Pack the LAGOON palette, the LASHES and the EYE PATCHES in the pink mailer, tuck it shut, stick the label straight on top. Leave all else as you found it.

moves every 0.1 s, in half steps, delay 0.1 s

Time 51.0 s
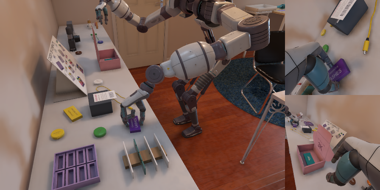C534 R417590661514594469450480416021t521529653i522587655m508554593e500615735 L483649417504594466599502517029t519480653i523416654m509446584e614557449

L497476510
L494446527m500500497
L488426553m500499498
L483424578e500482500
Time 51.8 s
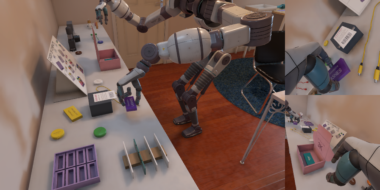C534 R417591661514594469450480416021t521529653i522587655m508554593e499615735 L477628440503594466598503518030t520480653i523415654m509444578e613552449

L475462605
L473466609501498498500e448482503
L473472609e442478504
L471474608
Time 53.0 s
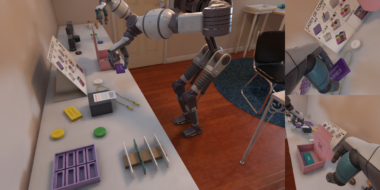C534 R417591661514594469450480416021t521529653i522587655m508554593e499615735 L460616508506594467598502521030t520480653i523415654m509444578e567544458

L468516609e397500552
L470522610499496497500t500484498i502514497e397506557
L468516609e400506563
L468516609500496500500e405506566
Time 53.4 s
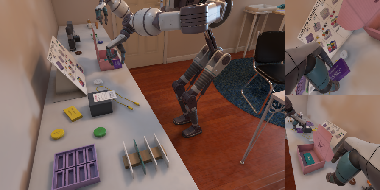C534 R417591661514594469450480416021t521529653i522587655m508554593e499615735 L453620531507594467597501524030t520480653i523415654m509444578e546545469

L467508608e409506572
L470512610500496500500e411508576
L469506611e415506581
L469502611500498500500e421504584
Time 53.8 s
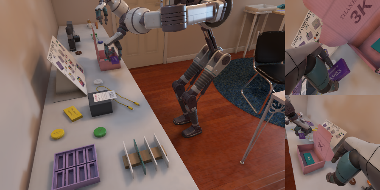C534 R417591661514594469450480416021t521529653i522587655m508554593e499615735 L446622553508594467596501527029t519479653i523415655m509444578e527546485

L470500610500498500500e426508587
L469498611500498500500e430506591
L469496611500496500500e434504596
L470496610e440504597
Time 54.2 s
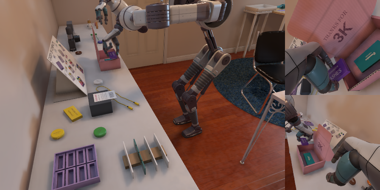C534 R417590661514594469450480416021t521529653i522587655m508554593e499615735 L440622577509594467596501528029t519479653i523415655m509444578e512547504

L470498610500498500500e446504600
L473496597500498500500e456502590
L485496558e476504551
L497500517502500501500
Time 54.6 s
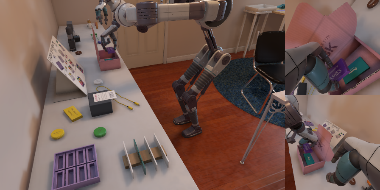C534 R417591661514594469450480416021t521529653i522587655m508554593e500615735 L434621598511594467595500530029t519479653i523415655m509444578e502548521

L500498496
hold
hold
hold
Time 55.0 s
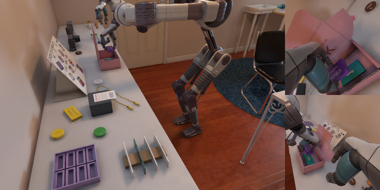C534 R417590661514594469450480416021t521529653i522587655m508554593e499615735 L434621598510594468595500530029t519479653i523415655m509444578e503548521

L499502502
hold
hold
hold
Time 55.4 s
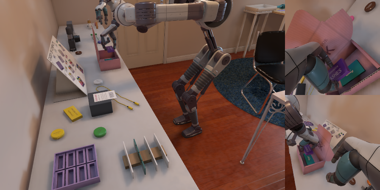C534 R417591661514594469450480416021t521529653i522587655m508554593e499615735 L433621598510594468595500530029t519479653i523415655m509444578e503548521

hold
L497526501t503485498
L494550499
L490564497500502500500e496532507
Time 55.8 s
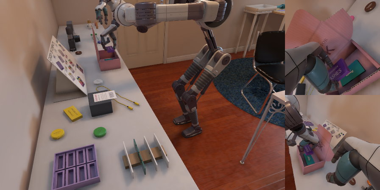C534 R417590661514594469450480416021t521529653i522587655m508554593e499615735 L433625598510594468595500530030t519479653i523415655m509444578e502552521

L488560498e497526505
L491556500e497528510
L492552498
L492542498
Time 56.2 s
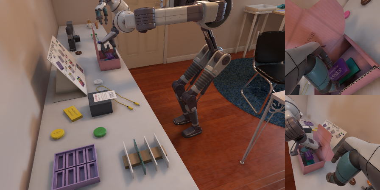C534 R417590661514594469450480416021t521529653i522587655m508554593e500615735 L431637598510594467596500530030t520479653i523415655m509444578e502557523

L495542497
L496530500
L498520499
hold
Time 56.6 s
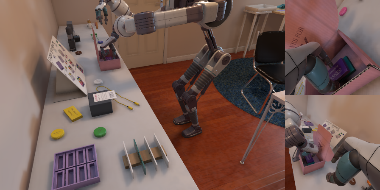C534 R417591661514594469450480416021t521529653i522587655m508554593e500615735 L430644598510594468596500530030t520480653i523415654m509444578e502562523

L501506498
hold
hold
Lt500492499i501507499
Lt500499500i500500501
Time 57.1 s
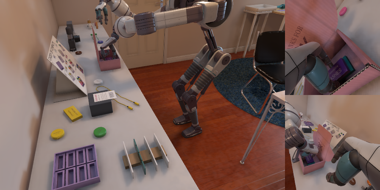C534 R417590661514594469450480416021t521529653i522587655m508554593e500615735 L430644598509594467596501529030t520480653i523415654m509444578e502562523

Lt500501500i500499500
hold
Lt501500500i500498500
Li500498500
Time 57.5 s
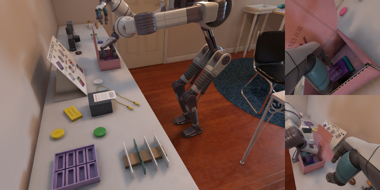C534 R417590661514594469450480416021t521529653i522587655m508554593e500615735 L430645598509594467596501529033t520483653i523415654m509444578e502562523

Lt500503500i499493500m500500501
Lt501505500i499485500m500501506
Li498483500m500502509
Lt501500500i499493500m500502509
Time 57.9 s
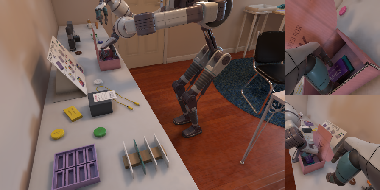C534 R417591661514594469450480416021t521529653i522587655m508554593e500615735 L430645598509594468596501529043t521487653i521401654m509445584e502562523

L500486500t500497500i500501500m500500507
L500464500t500496500m500500505e499474497
L502440501t500497500e499460497
L506422501t500498500m500500502e501454494
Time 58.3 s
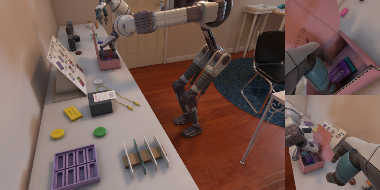C534 R417591661514594469450480416021t521529653i522587655m508554593e500615735 L430639597509594468596501530039t521483653i521402654m509446592e502558523

L518414505e503452490
L531416511t500499500e504452493
L544436488503498502500t500504500i500496500
L553468443509490508500t500507500i500492500
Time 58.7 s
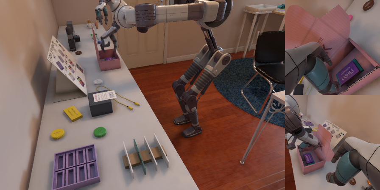C534 R417590661514594469450480416021t521529653i522587655m508554593e500614735 L436622598508595468595501530039t521483653i521401654m509446593e504548519

L553496402515486511500t500510500i500490500e558508390
L545504383515484511500i500493500e570510381
L533504381516486509500e577508385
L525508383514486508500e582512392
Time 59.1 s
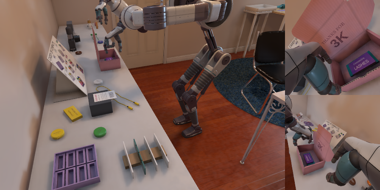C534 R417590661514594469450480416021t521529653i522587655m508554593e500615735 L444622579503597478592505538053t521492653i521392654m509446593e514549501

L513504383512488507500e587510400
L505502381512488507500e588510410
L499506380510490506500e584512421
L492506380510490506500e584510428
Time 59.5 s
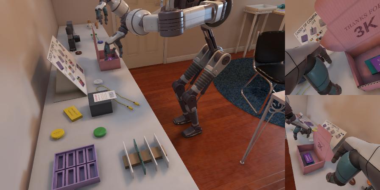C534 R417591661514594469450480416021t521529653i522587655m508554593e500615735 L447623552499599488588507547054t521493653i521391654m509446593e536552476

L485506384510492506500e580508440
L480504385509492505500e571506451
L477506386509492505500e566508457
L473502386508492507500e559508465
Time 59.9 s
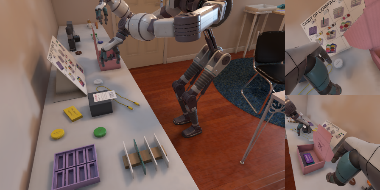C534 R417591661514594469450480416021t521529653i522587655m508554593e500615735 L443624528496600495585506553054t521493653i521391654m509446593e551554465

L468502386506494506500e554506469
L465502386507494504500e546504475
L465504386507494504500e539506480
L463500387506494506500e528506486
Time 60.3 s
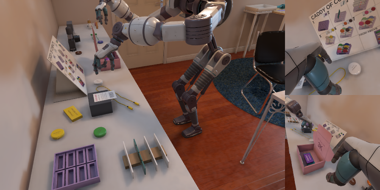C534 R417590661514594469450480416021t521529653i522587655m508554593e500615735 L436624505493600500582505557054t521493653i521391654m509446593e561555460

L463502392506494506500e522506489
L461502391505494503500e516506493
L458500391505496503500e509504496
L455500392504496505500e500506500
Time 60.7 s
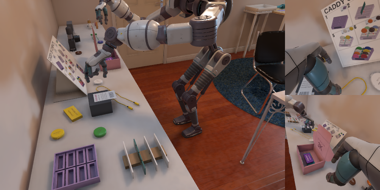C534 R417591661514594469450480416021t521529653i522587655m508554593e500615735 L428624482492600504580504560054t521493653i521391654m509446593e564556459

L455498392504494505500e491506504
L455498392504494505500e482506508
L455496392504494505500e475506511
L455496392504496505500e469508515
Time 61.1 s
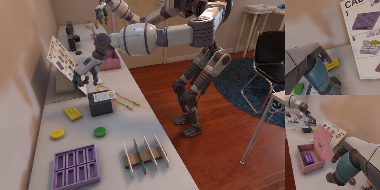C534 R417590661514594469450480416021t521529653i522587655m508554593e499615735 L419624459489599508577503563054t521493653i521391654m509446593e561557460

L454496394505496503500e460510521
L454494394505494503500e455512527
L464496418504494505500e457510524
L481498460
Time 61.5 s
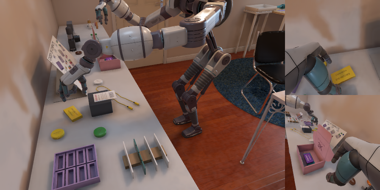C534 R417591661514594469450480416021t521529653i522587655m508554593e500615735 L410623438487598512575501566054t521493653i521391654m509446593e552559465

hold
L500498504497500501500
hold
L495520504
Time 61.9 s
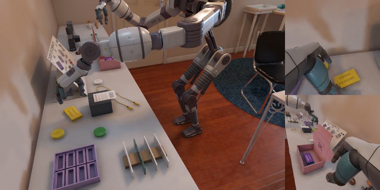C534 R417590661514594469450480416021t521529653i522587655m508554593e500615735 L410622437487598511575503566054t521493653i521391654m509446593e551559466

L489554507
L484582512
L483588513
L487580511e478532518
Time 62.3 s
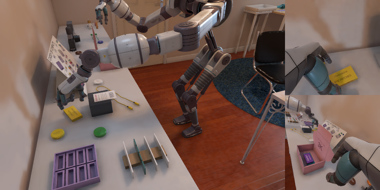C534 R417591661514594469450480416021t521529653i522587655m508554593e500615735 L407636439487598512575502566054t521493653i521391654m509446593e547566468

L490570510e481528517
L494556506e483524513
L494542506
L496524502
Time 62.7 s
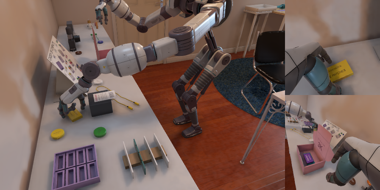C534 R417590661514594469450480416021t521529653i522587655m508554593e500615735 L405648440487598512575502566054t521493653i521391654m509446593e544571472

hold
L500510500t501494500i500504500
Lt501493500i500506500
Li500506500
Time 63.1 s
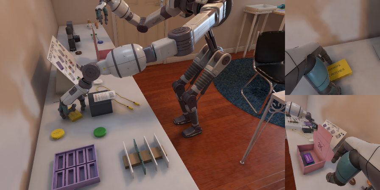C534 R417590661514594469450480416021t521529653i522587655m508554593e500615735 L405648441487598512575502566051t521492653i521395654m509446593e543571472

Li500506500
Li500506500
Lt501494500i500505500
Li500505500
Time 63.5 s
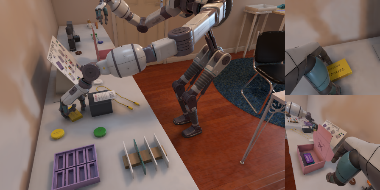C534 R417590661514594469450480416021t521529653i522587655m508554593e500615735 L406649441488598512575501566047t521491653i521402654m509446593e543571472

Lt500493500i500505500
Li500505500
Lt501493500i501505500
Li501504500
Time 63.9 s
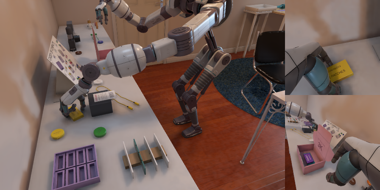C534 R417590661514594469450480416021t521529653i522587655m508554593e500615735 L405649441487598512575501566042t521490653i522408654m509446593e543571472

Lt501493500i501504500
Lt500492500i500504500
Li500504500
Li500504500
